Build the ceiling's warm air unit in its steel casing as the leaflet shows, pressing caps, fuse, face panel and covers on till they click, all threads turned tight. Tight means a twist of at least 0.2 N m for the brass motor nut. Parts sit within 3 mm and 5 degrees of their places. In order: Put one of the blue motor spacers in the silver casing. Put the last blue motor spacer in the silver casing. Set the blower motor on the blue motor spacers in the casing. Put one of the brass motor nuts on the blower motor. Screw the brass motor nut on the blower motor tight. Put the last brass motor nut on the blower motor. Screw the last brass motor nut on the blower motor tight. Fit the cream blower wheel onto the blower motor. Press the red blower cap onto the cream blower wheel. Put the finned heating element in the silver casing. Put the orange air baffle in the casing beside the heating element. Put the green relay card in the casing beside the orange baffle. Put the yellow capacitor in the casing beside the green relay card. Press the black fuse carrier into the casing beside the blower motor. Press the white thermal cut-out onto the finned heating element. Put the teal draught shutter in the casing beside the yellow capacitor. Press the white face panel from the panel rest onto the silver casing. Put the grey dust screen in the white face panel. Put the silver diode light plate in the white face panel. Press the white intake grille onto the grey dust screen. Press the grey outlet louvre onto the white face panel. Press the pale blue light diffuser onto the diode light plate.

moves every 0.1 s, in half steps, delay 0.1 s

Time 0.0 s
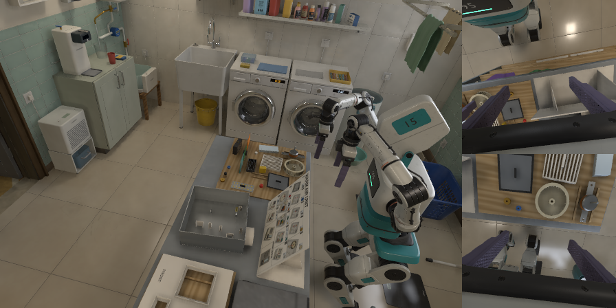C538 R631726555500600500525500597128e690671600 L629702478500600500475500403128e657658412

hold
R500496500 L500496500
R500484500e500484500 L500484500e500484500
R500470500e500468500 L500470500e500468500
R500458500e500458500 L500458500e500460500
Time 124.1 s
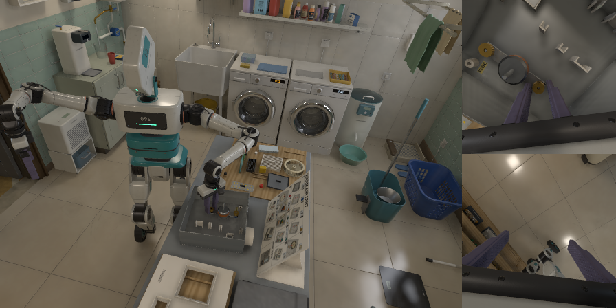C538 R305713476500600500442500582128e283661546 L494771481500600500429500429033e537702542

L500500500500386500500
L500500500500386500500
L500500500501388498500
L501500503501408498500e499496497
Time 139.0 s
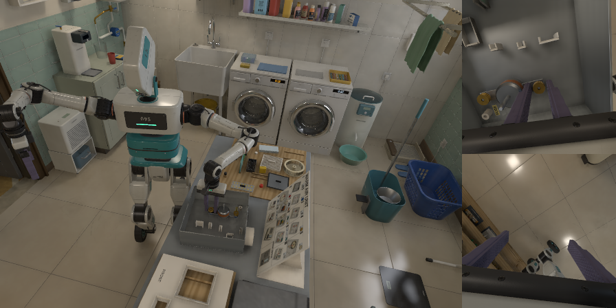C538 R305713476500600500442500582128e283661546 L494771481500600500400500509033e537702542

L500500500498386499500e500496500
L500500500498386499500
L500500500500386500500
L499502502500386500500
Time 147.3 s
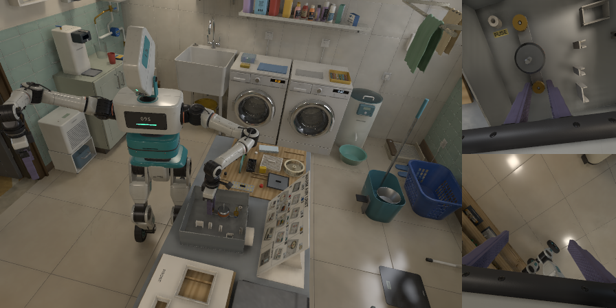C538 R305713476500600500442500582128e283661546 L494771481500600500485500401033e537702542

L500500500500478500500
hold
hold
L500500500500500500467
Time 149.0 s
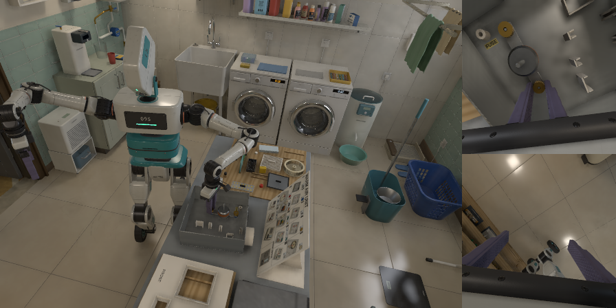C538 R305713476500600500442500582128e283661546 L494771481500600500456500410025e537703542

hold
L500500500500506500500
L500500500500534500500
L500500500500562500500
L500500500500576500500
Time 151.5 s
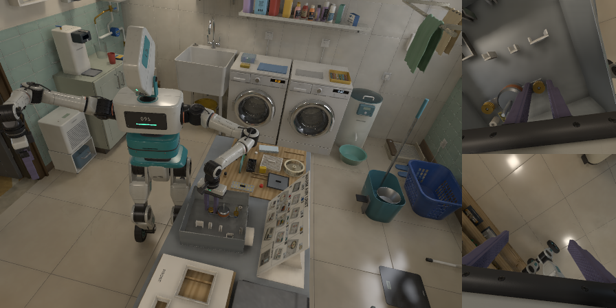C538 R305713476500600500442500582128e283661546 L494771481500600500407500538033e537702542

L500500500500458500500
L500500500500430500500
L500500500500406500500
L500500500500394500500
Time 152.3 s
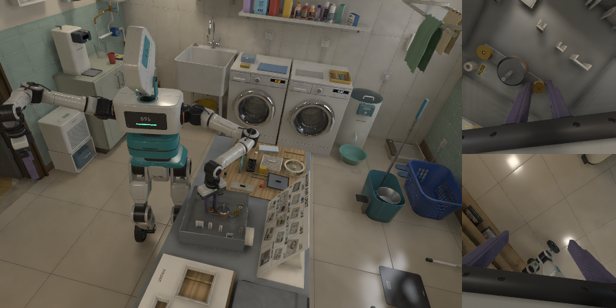C538 R305713476500600500442500582128e283661546 L494771481500600500426499433033e537703542

L500500500500390500500
L500500500500390500500
L500500500502390501500
L500500500502402501500e499496497
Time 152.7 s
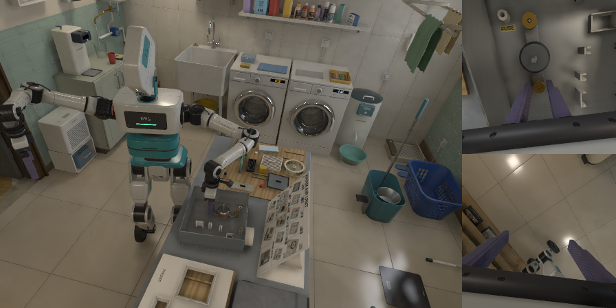C538 R305713476500600500442500582128e283661546 L494771481500600499500499400033e537704543

L500500500501424498500
L500500500501452498500
L500500500500478500500
hold
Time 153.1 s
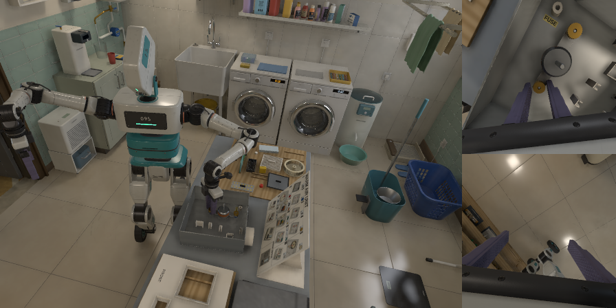C538 R305713476500600500442500582128e283661546 L494771481500600500555500417033e537703542

hold
hold
L500500500500502500467
hold
hold
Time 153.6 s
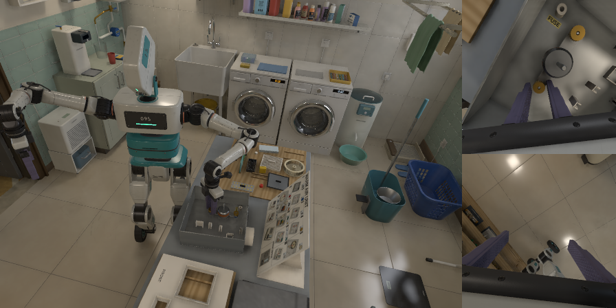C538 R305713476500600500442500582128e283661546 L494771481500600500557500418033e537703542

hold
hold
hold
L500500500500512500500
L500500500500536500500
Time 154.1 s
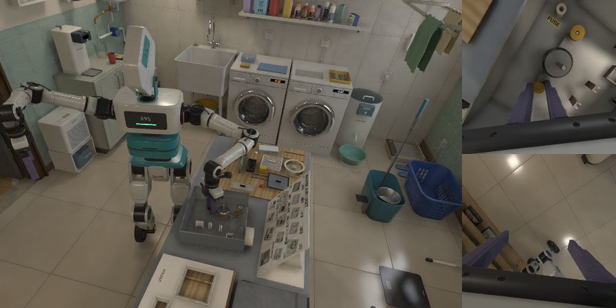C538 R305713476500600500442500582128e283661546 L494771481500600500556500417025e537703542

L500500500500562500500
L500500500500580500500
L500500500500588500500
L500500500500592500500
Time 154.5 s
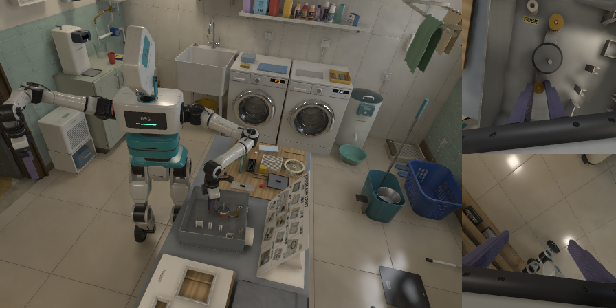C538 R305713476500600500442500582128e283661546 L494771481500600500518500402025e537703542

L500500500500578500500
L500500500500554500500
L500500500500488500500
hold
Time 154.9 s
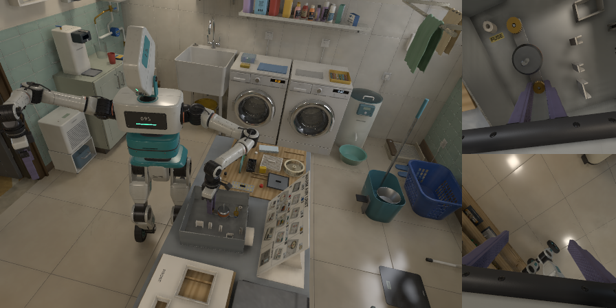C538 R305713476500600500442500582128e283661546 L494771481500600500464500407025e537703542

hold
hold
hold
L500500500500524500500
L500500500500552500500
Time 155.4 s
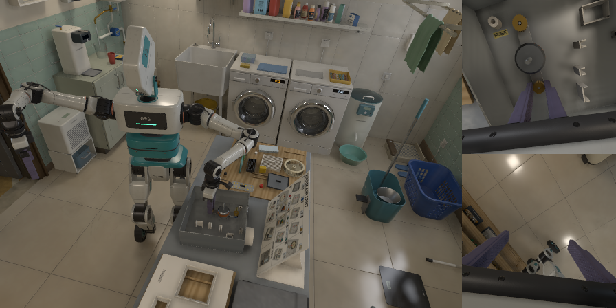C538 R305713476500600500442500582128e283661546 L494771481500600500476500403024e537704542

L500500500500566500500
L500500500500570500500
L500500500500570500500
L500500500500568500500
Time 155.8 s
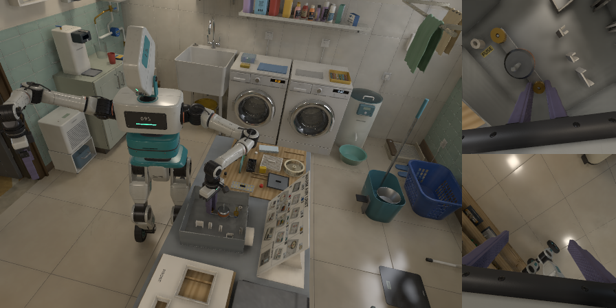C538 R305713476500600500442500582128e283661546 L494771481500600500438500422025e537704542

L500500500500568500500
L500500500500562500500
L499500502500540500500
L499500502500516500500
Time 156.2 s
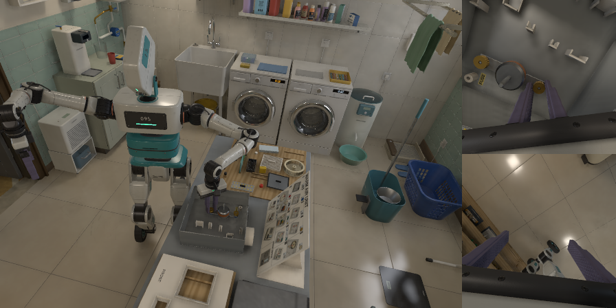C538 R305713476500600500442500582128e283661546 L494771481500600500409500460025e537704542

hold
hold
L500500500500502500510
hold
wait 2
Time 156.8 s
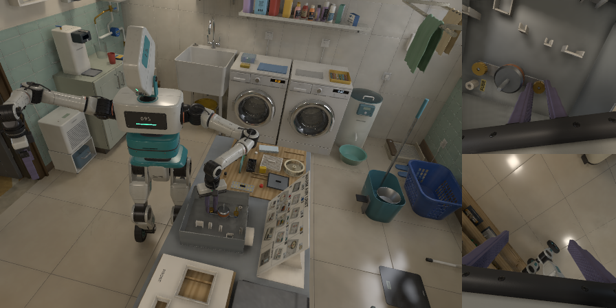C538 R305713476500600500442500582128e283661546 L494771481500600500406500466025e537704542

hold
hold
L500490500
L500472500
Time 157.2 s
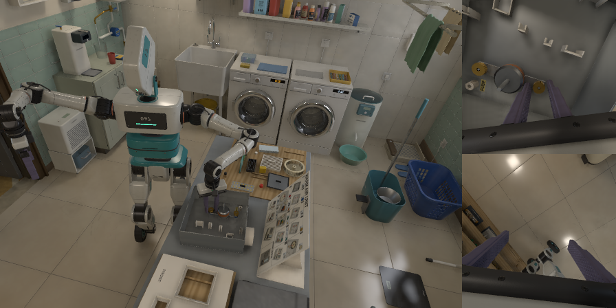C538 R305713476500600500442500582128e283661546 L494771481500600500406500466035e537704542

L502448501
L502426501e503474499
L513418509
L531424523502498501500
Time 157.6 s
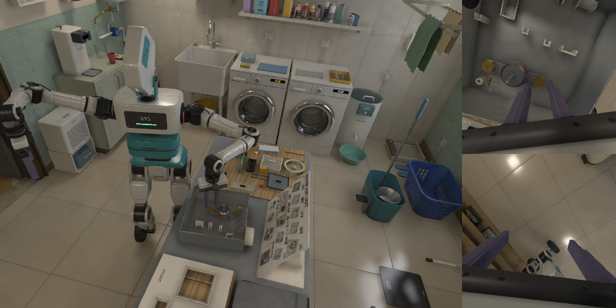C538 R305712476500600500442500582128e283661546 L494758481500600499406500466035e538699543

L554442539502494501500
L572462553502490501500
L583478561502484501500
L588492564501478498500
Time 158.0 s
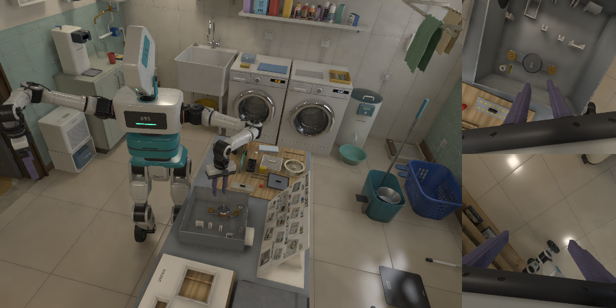C538 R305713476500600500442500582128e283661546 L505748489499600500407499462035e542695553

L588502564501472498500
L587506566502468501500
L588506564502464501500
L588506564501460498500e496488581
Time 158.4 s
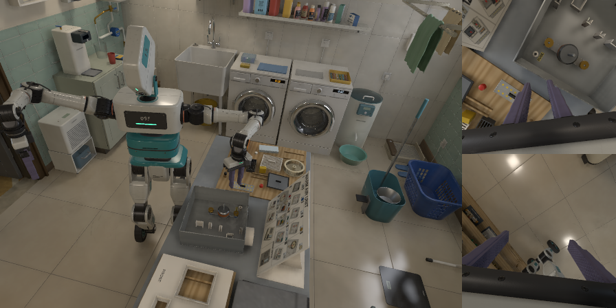C538 R305713476500600500442500582128e283661546 L524747503499600500417499444035e545691575

L588506564501458498500e491490579
L588504564501456498500e488492570
L588506564501454498500
L588506564500452500500
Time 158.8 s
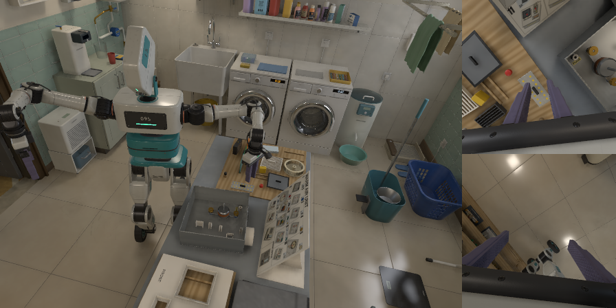C538 R305713476500600500442500582128e283661546 L544748517499600500439500421035e543688592

L587506566500452500500
L587506566501454498500
L588506564501456498500e489498530
L588506564501456498500
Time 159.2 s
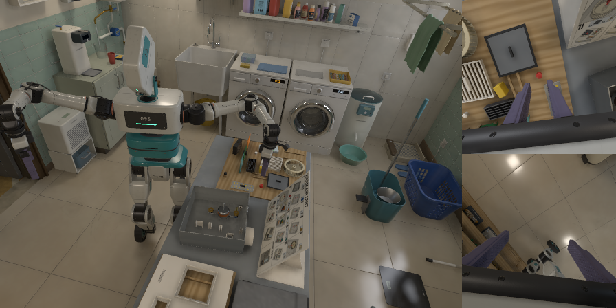C538 R305713476500600500442500582128e283661546 L563750532499600500471499404035e540686603

L588506564501458498500
L588506564501462498500
L587506563501466498500
L588506564501470498500e506506489
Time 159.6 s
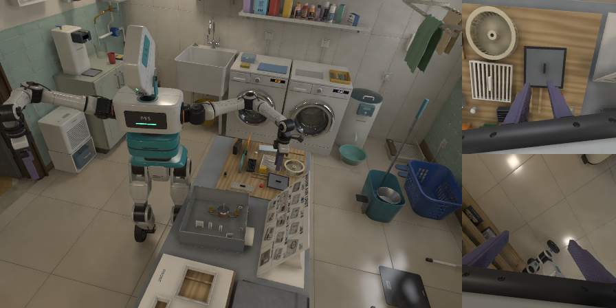C538 R305713476500600500442500582128e283661546 L583751546499600500502500400035e538685607

L589508562501474498500e507512483
L587512561501480498500
L579518557501488498500
L565526548502494496500
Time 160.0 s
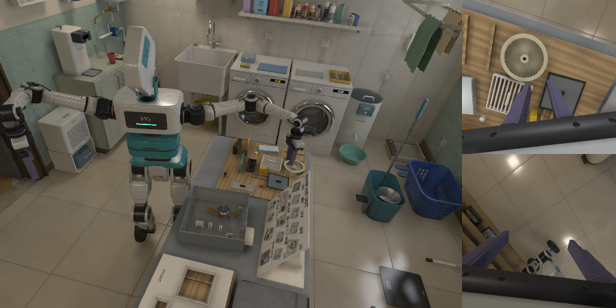C538 R305713476500600500442500582128e283661546 L602753560499600500523500403035e540687603

L547532531502498496500
L525534513
L510526503501500498500
hold
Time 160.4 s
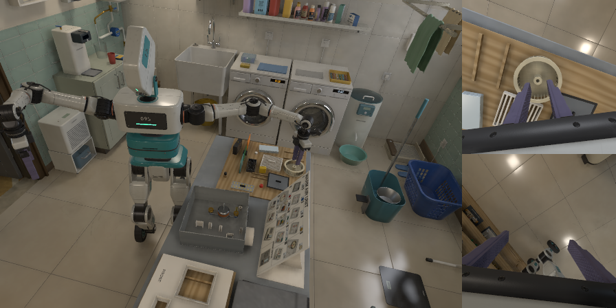C538 R305713476500600500442500582128e283661546 L612759568499600500526500403035e543689596

hold
hold
hold
L500514500500500500505
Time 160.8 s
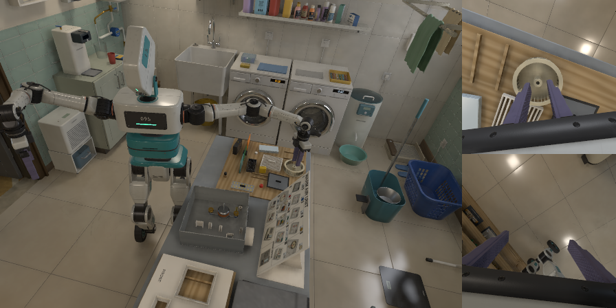C538 R305713476500600500442500582128e283661546 L612761568500600500526500403035e543689595

L497526501
L496536503
L495540504
L497534501
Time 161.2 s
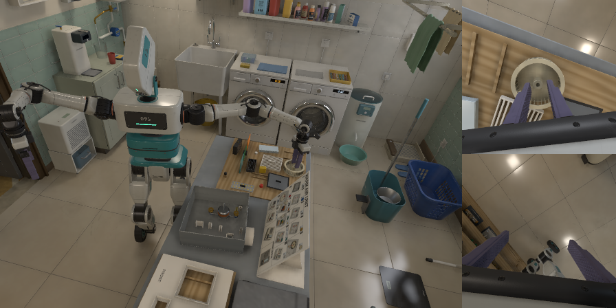C538 R305713476500600500442500582128e283661546 L612766568500600500526501403040e543690596

L500524500
L500514500
hold
hold
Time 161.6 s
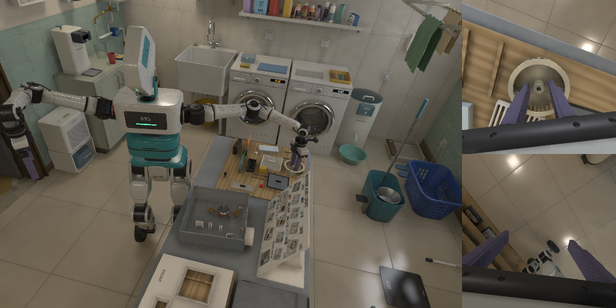C538 R305713476500600500442500582128e283661546 L612772569500600500526500403040e543691595

hold
L500500500500500500460
hold
hold
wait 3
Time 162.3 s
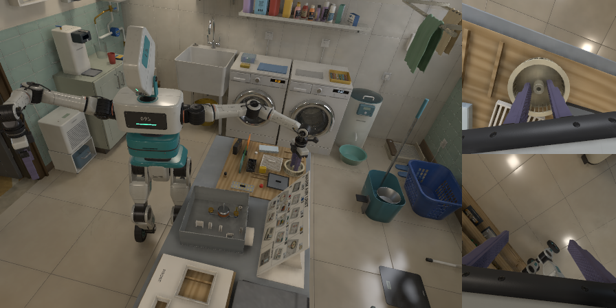C538 R305713476500600500442500582128e283661546 L612772569500600500526500403023e543691596

hold
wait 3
L500488500
L500470500
L497450496e497494510
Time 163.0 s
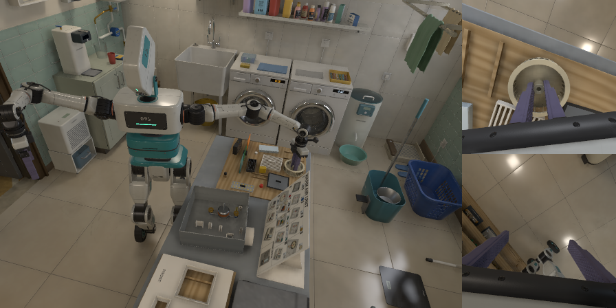C538 R305713476500600500442500582128e283661546 L612771569500600500526500403021e543691596

L492430494
L480424483500502500500
L460432468500506500500
L442448452500512500500
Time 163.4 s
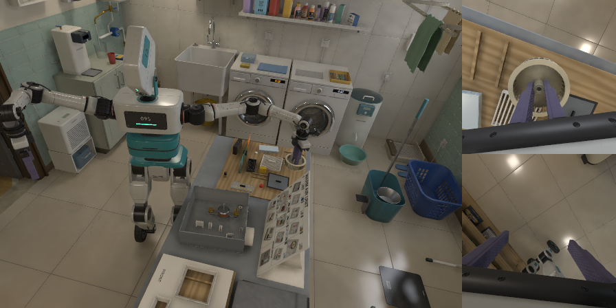C538 R305713476499600500442500582128e283661546 L610757567500600500526500403021e542688599

L429464438499518502500
L421476431499528502500e493498517
L416486427499538502500
L416492427499544502500
